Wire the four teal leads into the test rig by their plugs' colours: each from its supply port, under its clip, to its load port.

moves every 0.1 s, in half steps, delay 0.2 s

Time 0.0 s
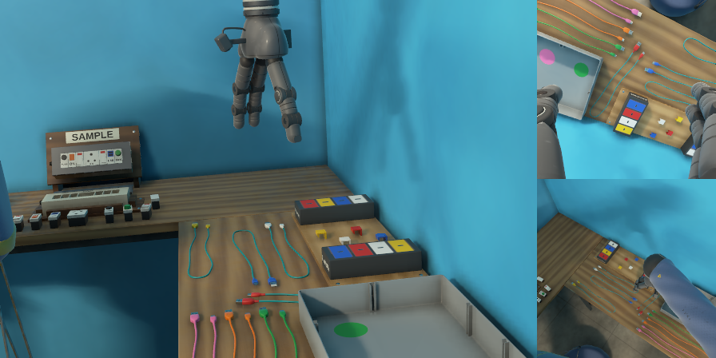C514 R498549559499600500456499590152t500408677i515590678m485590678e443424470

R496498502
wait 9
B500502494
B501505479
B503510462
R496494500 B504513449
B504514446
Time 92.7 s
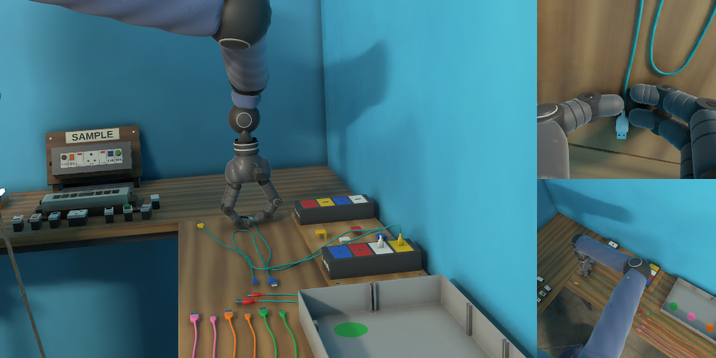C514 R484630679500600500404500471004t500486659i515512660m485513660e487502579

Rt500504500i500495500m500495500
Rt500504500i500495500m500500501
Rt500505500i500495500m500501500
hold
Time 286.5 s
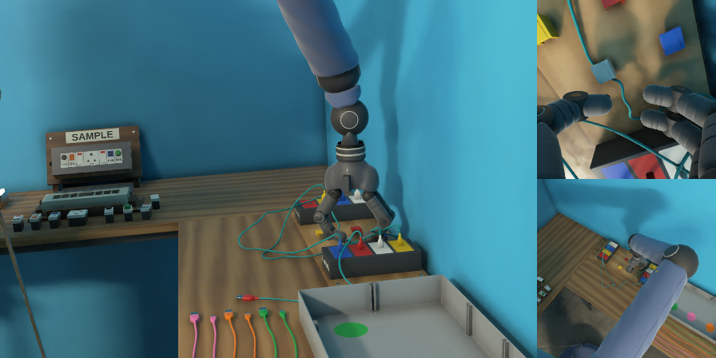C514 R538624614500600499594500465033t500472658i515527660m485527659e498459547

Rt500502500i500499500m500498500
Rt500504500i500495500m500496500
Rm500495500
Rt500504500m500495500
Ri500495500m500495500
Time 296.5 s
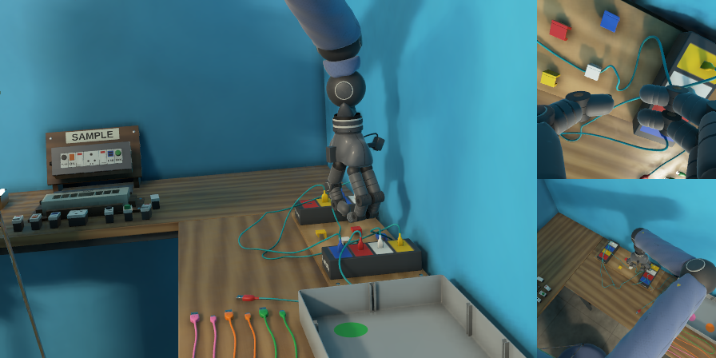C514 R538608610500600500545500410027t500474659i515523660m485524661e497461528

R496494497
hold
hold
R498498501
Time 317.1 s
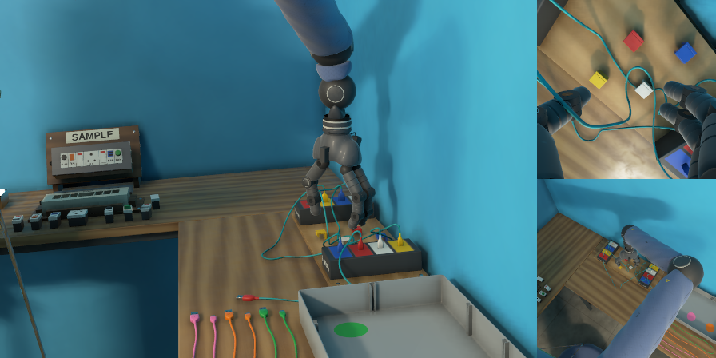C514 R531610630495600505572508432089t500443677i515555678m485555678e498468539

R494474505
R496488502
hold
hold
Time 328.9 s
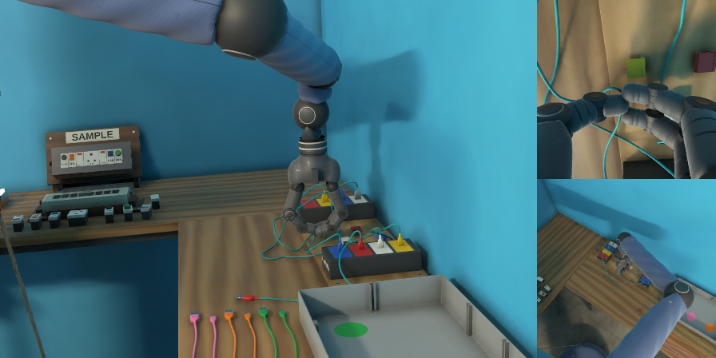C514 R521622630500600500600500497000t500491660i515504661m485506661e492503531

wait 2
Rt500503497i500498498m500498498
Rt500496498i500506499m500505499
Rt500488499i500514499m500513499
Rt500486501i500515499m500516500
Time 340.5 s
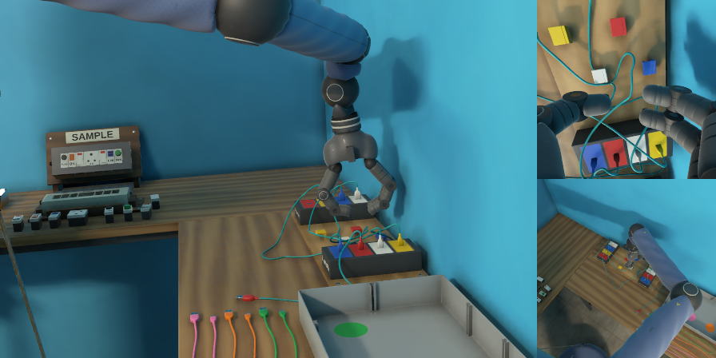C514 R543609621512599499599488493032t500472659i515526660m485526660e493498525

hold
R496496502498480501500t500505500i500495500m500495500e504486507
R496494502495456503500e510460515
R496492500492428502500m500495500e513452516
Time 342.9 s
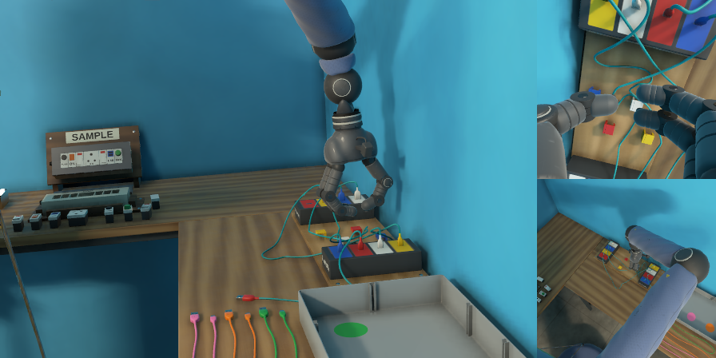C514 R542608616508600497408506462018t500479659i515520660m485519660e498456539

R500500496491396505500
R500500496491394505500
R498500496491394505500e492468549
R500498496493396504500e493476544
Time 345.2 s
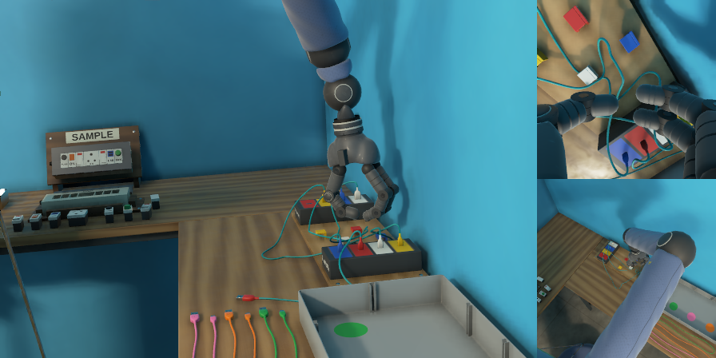C514 R544612615514599491583483447017t500480659i515519660m485519660e496447554

R498532505e504566491
R499520498
R497508499
hold
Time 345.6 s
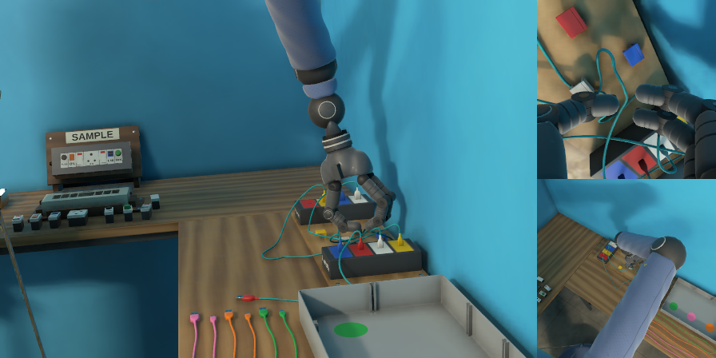C514 R545618618525596485584471454016t500480659i515519660m485519660e497458557

hold
Rt500504500i500496500m500496500
Rt500505500i500495500m500495500e502514490
Ri500495500m500495500e503522487
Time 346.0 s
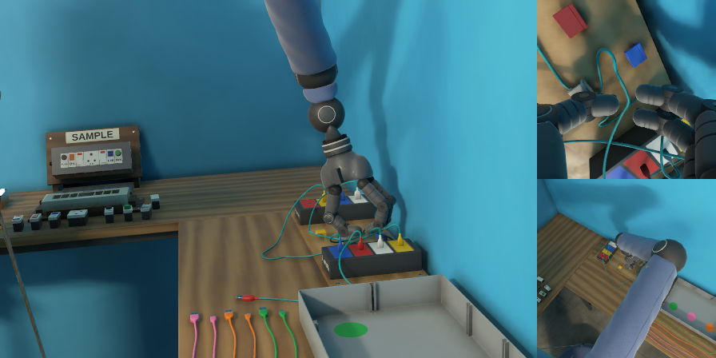C514 R545620617526596485584470455016t500480659i515519660m485519660e497460557

Rt500504500i500495500m500495500
R497498499t500503500i500495500m500495500
Rt500503500i500495500m500495500
Rt500504500i500495500m500495500
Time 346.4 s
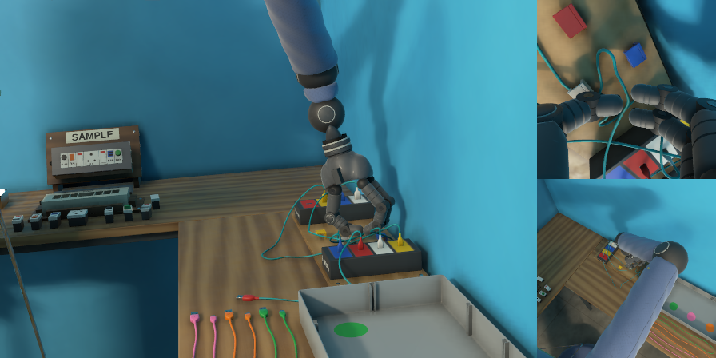C514 R545620617526596485584471454006t500485659i515514660m485513660e497462555

Rt500504500i500496500
Rt500504500i500495500m500495500
Rt500505500i500495500m500495500e503514496
Re501522488
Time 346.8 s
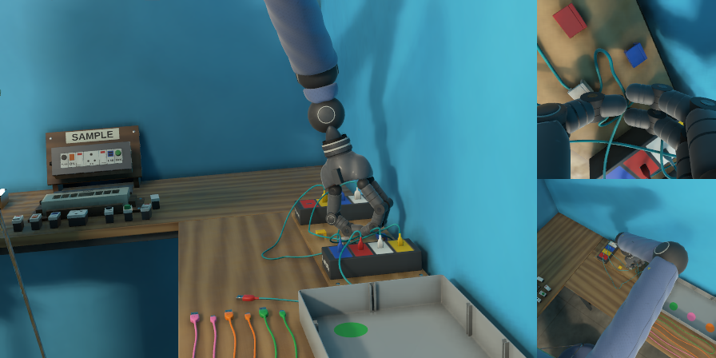C514 R545620617526596485584470454000t500489659i515508660m485508660e497462555

Rt500501499i500498499m500499499
R500496500t500503497i500496498m500497498
Rt500505496i500495497m500495497
hold
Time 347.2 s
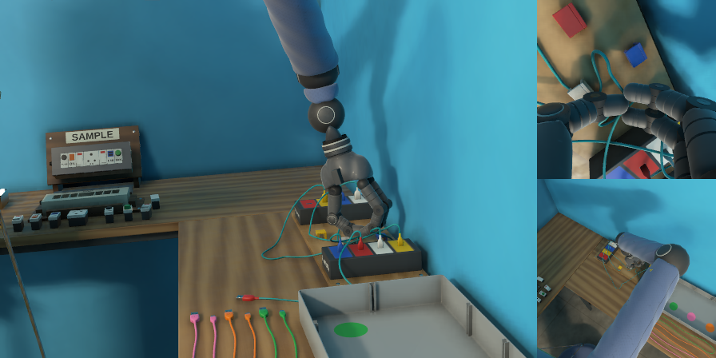C514 R545620617526596486584470454000t500491661i515506662m485506661e497464553

Rm500496498
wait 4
R498496501
hold
hold
R503500501502500504500
R509502500504500507500
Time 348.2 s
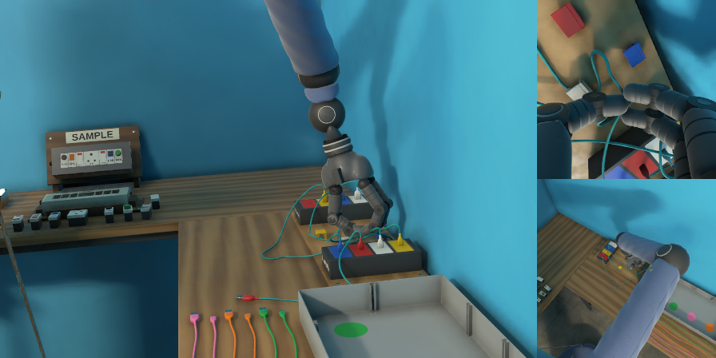C514 R546620617526596485584470454000t500490660i515506661m485505661e497464553

R514508497506500512500
R515514499510500515500
R513520498510500515500
R509520500507500514500
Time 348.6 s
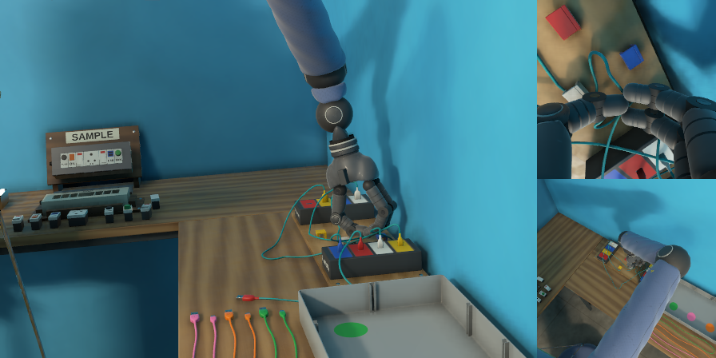C514 R547621617522597487585474454000t500490660i515506661m485505661e497465551

R504514503505500511500
R499508503505500506500
R498502501
hold
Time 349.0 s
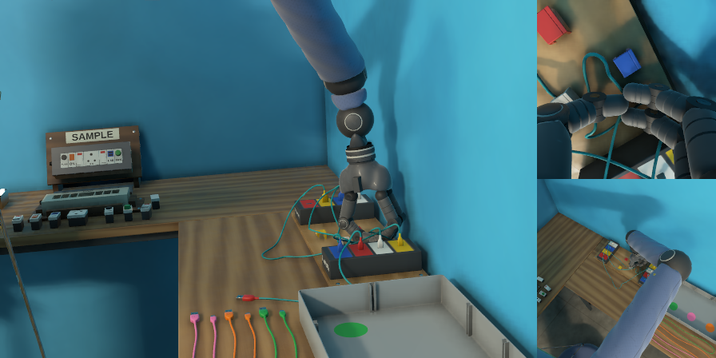C514 R550626617511599493587487453000t500490660i515506661m485505661e497470549

hold
R498498501
hold
R497490504498502496500
R497482504496504493500
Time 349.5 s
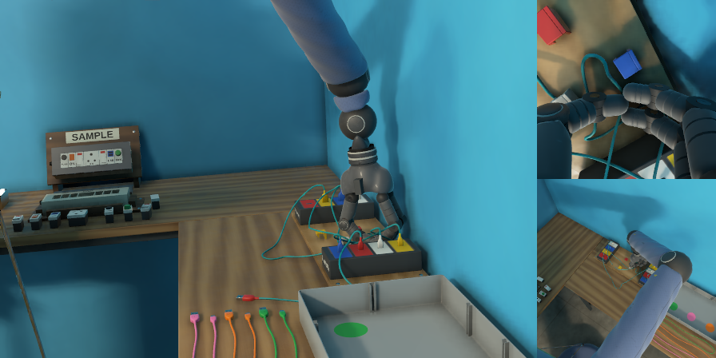C514 R550627617509599495587489452000t500490660i515506661m485505661e497471548

R498478505494504492500
R497482504494504492500t500505497
R497488504t500501498i500500498m500500499
R496494502t500495498i500507498m500508499
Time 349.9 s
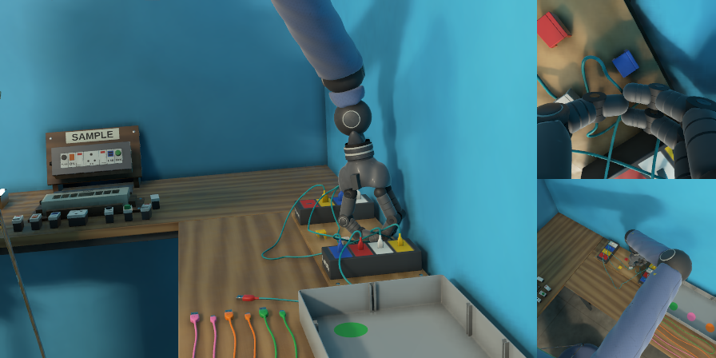C514 R550624617514599492586484451000t500490660i515506661m485505661e498469549

Rt500490499i500512499m500513499
R496496500t500490500i500513500m500513500
R494496501i500508500m500508500
R494492501i500503500
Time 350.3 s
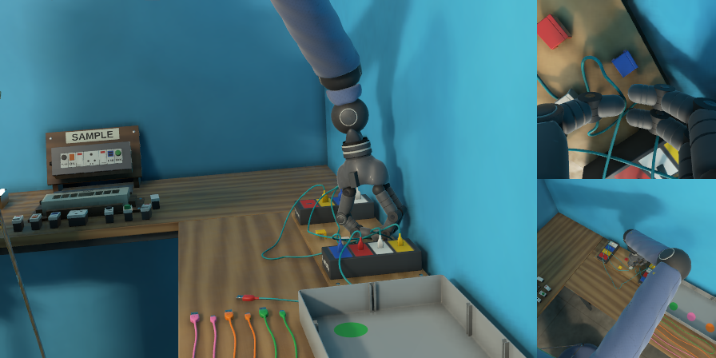C514 R550623617515598491585482450007t500484658i515513660m485513660e497468550

R493474504501504502500
R491452505502508504500
R487444509505514504500
R481446512506522508500
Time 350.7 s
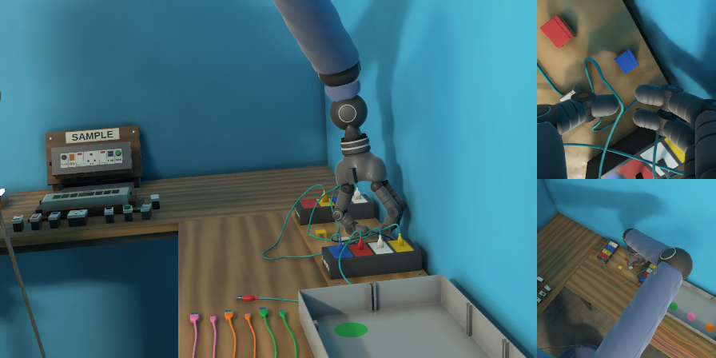C514 R549621617514599491585483449016t500480659i515518660m485519660e498466549

R479450515507526510500
R480454517507526510500
R485472510503518505500
R492488506
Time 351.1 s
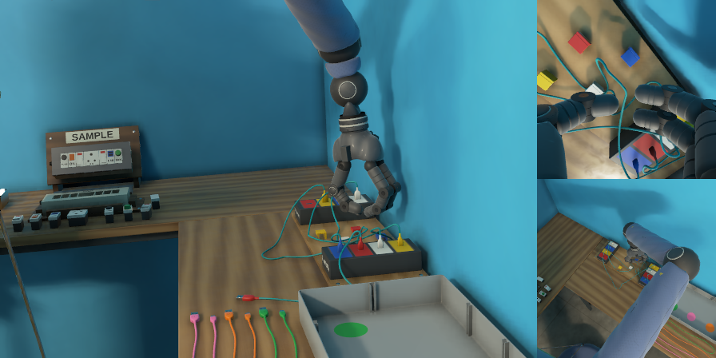C514 R546610620509599494577489437017t500480659i515518660m485519660e498461545

hold
R498498501
hold
hold
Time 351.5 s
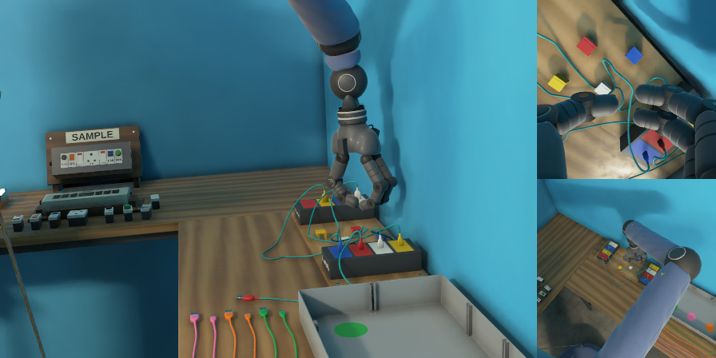C514 R544607621506600494572492431017t500480659i515518660m485519660e498460544

R496496500502518499500
R496494502504540498500
R495494503505566497500
R494492505507586496500
R493492504509596495500
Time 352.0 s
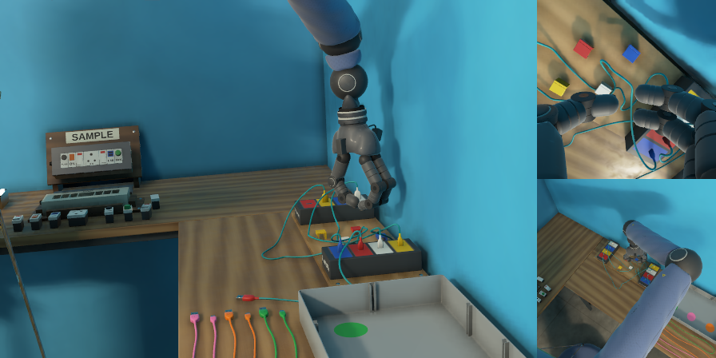C514 R544606621505600495562493422017t500480659i515518660m485519660e498462542

R495492503507598496500
R496492505507598496500
R494492505507600496500
R496492505507600496500e496536484
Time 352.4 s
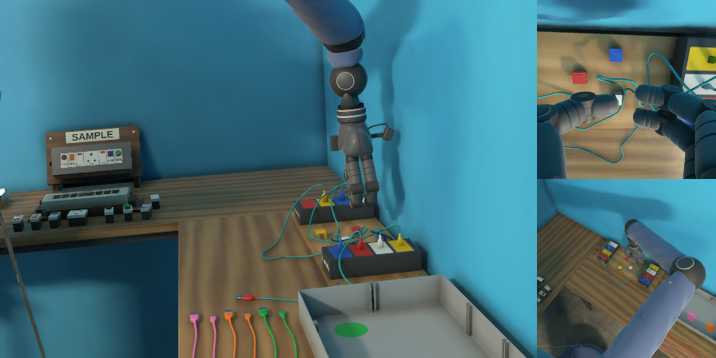C514 R543605622505600497500497400017t500480659i515518660m485519660e498469536

R496492505508598498500e498532492
R496492505506598499500
R496492505506598499500
R495492507506598499500
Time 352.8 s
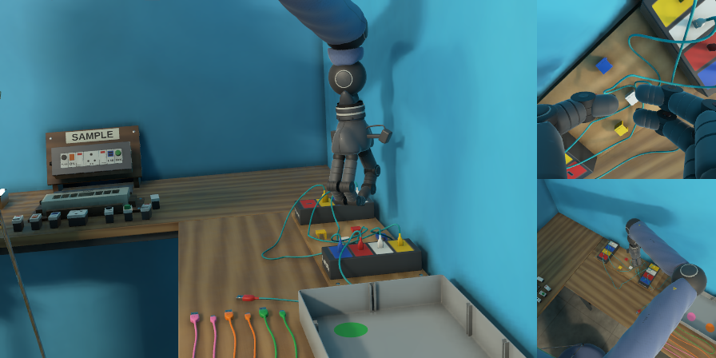C514 R543604622505600498440502420017t500480659i515518660m485519660e497476532

R496492505506598499500
R496492506506598499500
R496492506506598499500
R496492506507600501500e495528496
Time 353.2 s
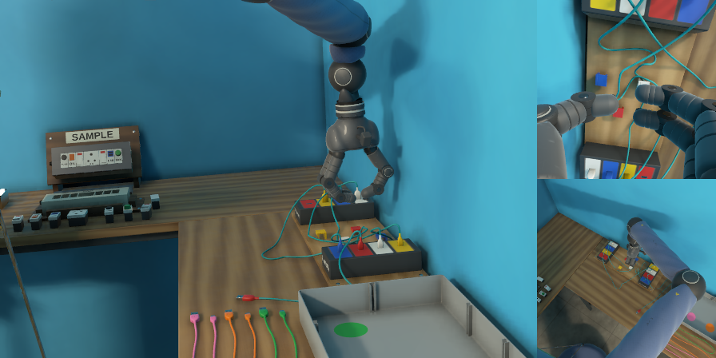C514 R542603623504600500401504489017t500480659i515518660m485519660e496483529

R496492506507598501500
R499492507507592501500e497520504
R498494505505586502500e501498506
R498494505504568500500e505482511
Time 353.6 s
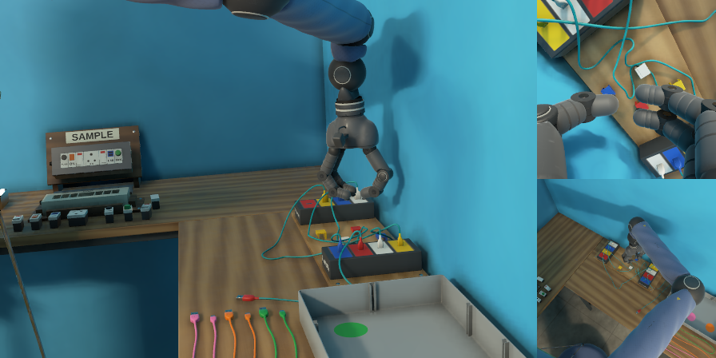C514 R542602624504600502419502558017t500480659i515518660m485519660e495489527

R498494505503546501500e505478509
R497496504503522501500
hold
R497498499500502500500
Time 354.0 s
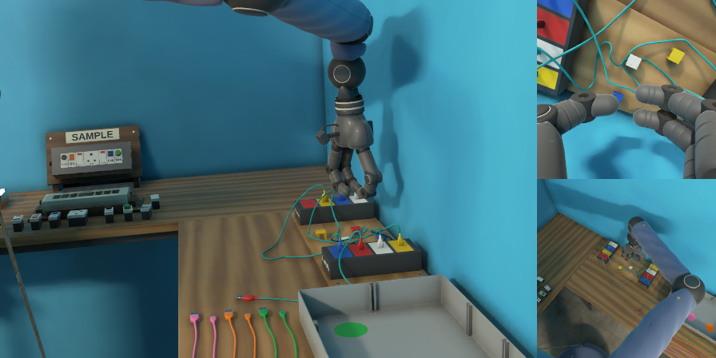C514 R542601625504600503457499590017t500480659i515518660m485519660e496487528

hold
hold
hold
Rt500493507i500507507m500507507
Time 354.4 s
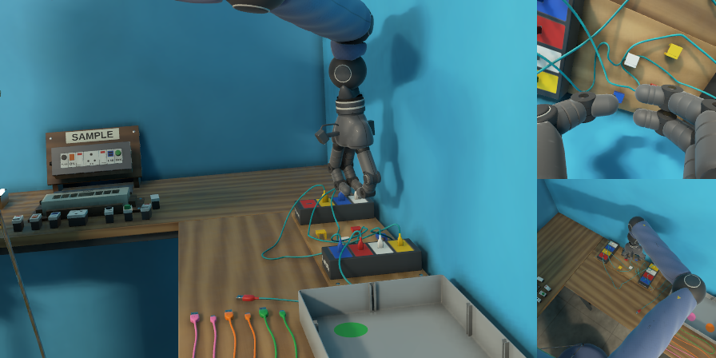C514 R543601625504600503461499592017t500480659i515518660m485519660e496486528

Rt500474518i500528518m500527518
Rt500451520i500553520m500553520
Rt500444512i500562511m500561511
Rt500454501i500544501m500544501
Rt500473496i500523496m500523496
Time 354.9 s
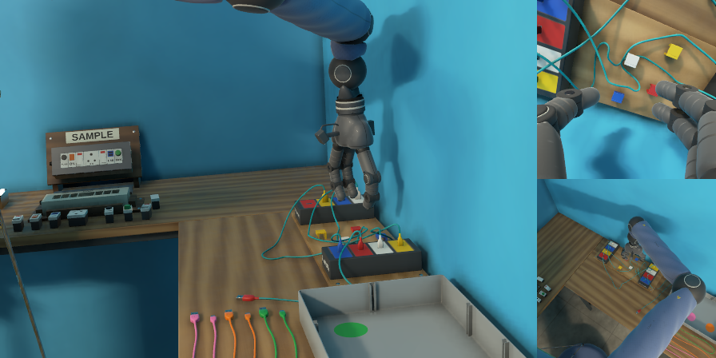C514 R543601625504600503460499592089t500445679i515556681m485556681e496486528

hold
hold
Rt500503500i500497500m500497500
Rt500512500i500488500m500488500
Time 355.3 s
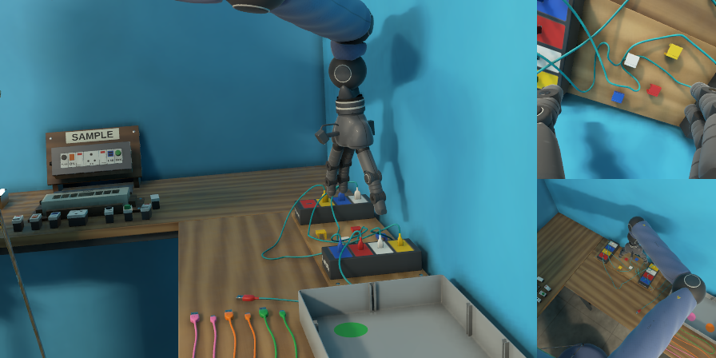C514 R543601625504600503460499592152t500409677i515589678m485589678e496486528

Rt500512500i500488500m500488500
Rt500510499i500489499m500489499
Rt500507499i500489499m500489499
Rt500506500i500489500m500488500
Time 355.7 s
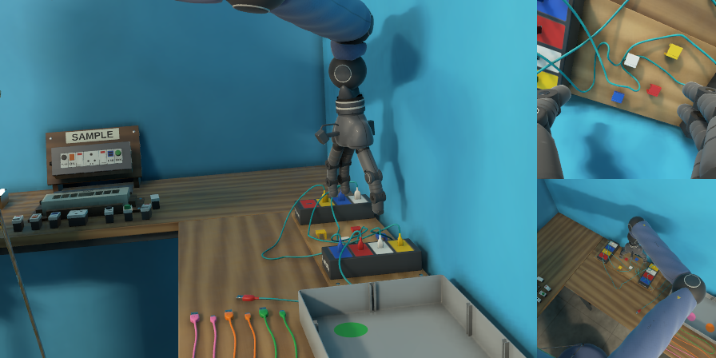C514 R543601625504600503460499592135t500420677i515578678m485578678e496486528

Rt500506500i500488500m500488500
Rt500507500i500487500m500487500
Rt500508500i500488500m500488500
Rt500508500i500488500m500488500
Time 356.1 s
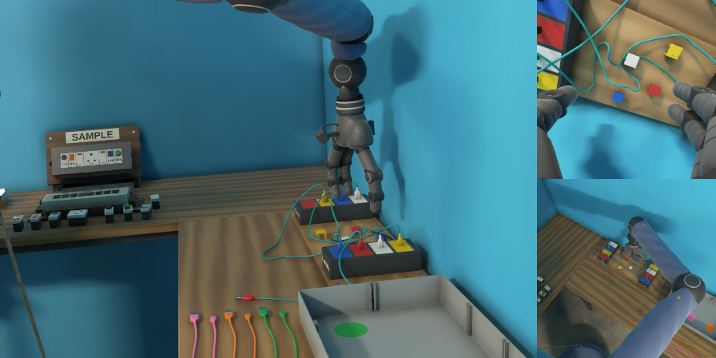C514 R543601625504600503460499592114t500428677i515564678m485564678e496486528

Rt500509500i500488500m500487500
Rt500509500i500488500m500488500
Rt500510500i500488500m500488500
Rt500510500i500488500m500488500
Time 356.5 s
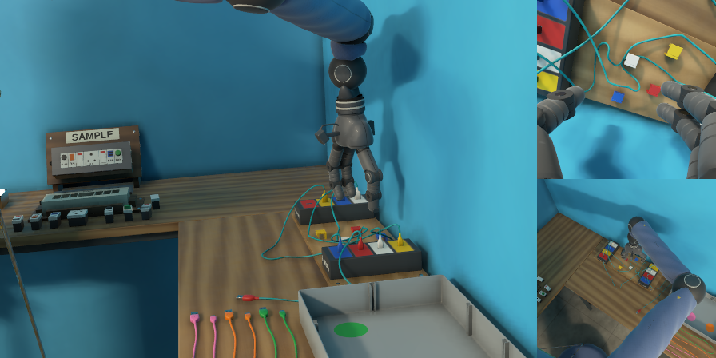C514 R543601625504600503460499592089t500438677i515550678m485549678e496486528

Rt500509500i500488500m500488500
Rt500511500i500488500m500488500
Rt500512500i500488500m500488500
Rt500512500i500489500m500490500
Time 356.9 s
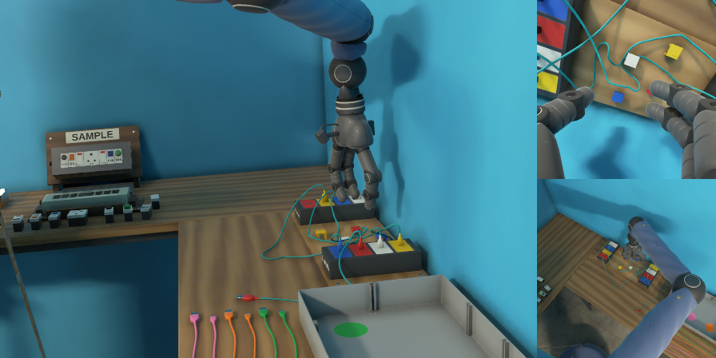C514 R543601625504600503460499592066t500448677i515537678m485537678e496486528

Rt500512500i500495500m500495500
Rt500512500i500496500m500497500
Rt500513500
Rt500502500i500497500m500497500
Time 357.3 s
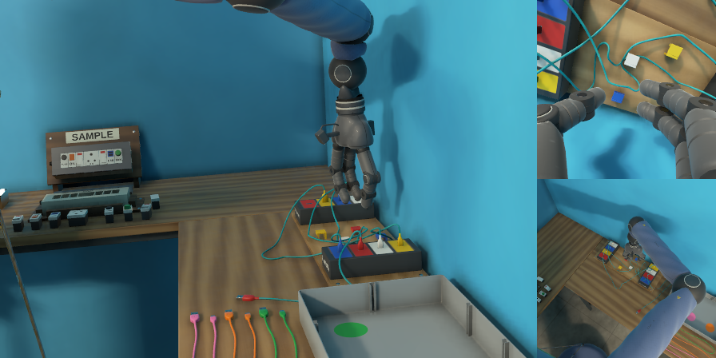C514 R543601625504600503460499592038t500464677i515525678m485524678e496486528

Rt500503499i500495499m500495499
Ri500499500m500499500
Rt500506499i500499500m500499500
Rt500506499i500499500m500499500
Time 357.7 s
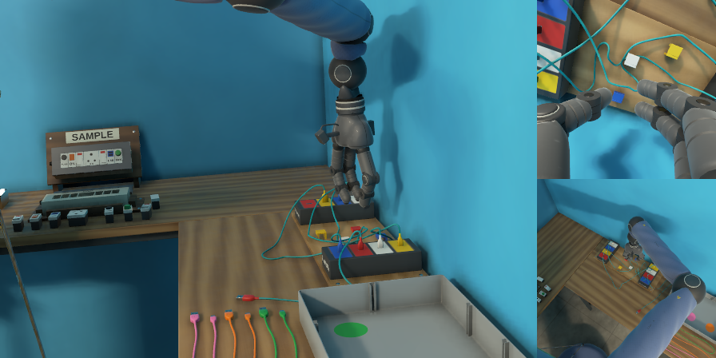C514 R543601625504600503460499592029t500471677i515522678m485522678e496486528

Rt500499500i500502500m500502500
Rt500500501
hold
hold
hold
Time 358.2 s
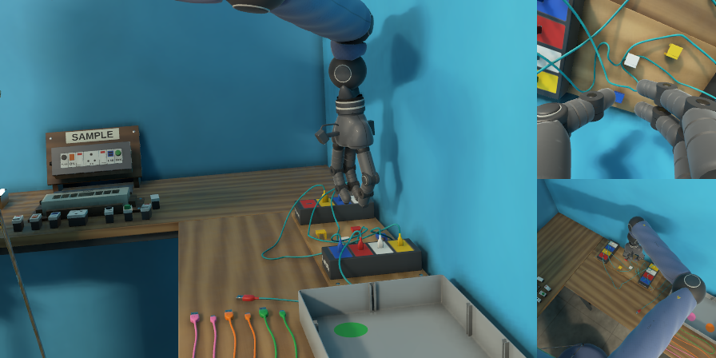C514 R543601625504600503460499592024t500475676i515521678m485521678e496486528

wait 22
R498500501
R498504501
R501506502
R501504502
R499504503
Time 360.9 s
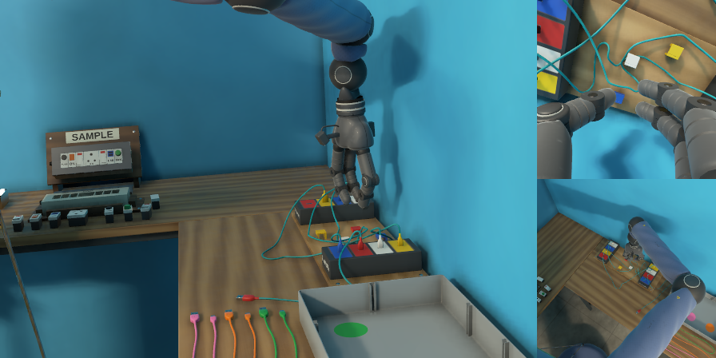C514 R543602625504600503460499592025t500475677i515523678m485523678e496487528

R499504503
R499504503
R501504502
R501504502
